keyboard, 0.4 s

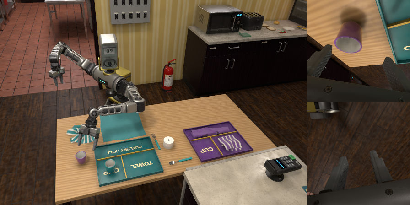R -691 996 1594, 0 100 0, -52 0 -85, 40. L -357 1066 1014, -18 86 -48, 93 0 -36, 92. Base. Camera 1178, 2 58 81, 100 -4 0

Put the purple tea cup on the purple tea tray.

L> a20 f5 w5 k1 e1
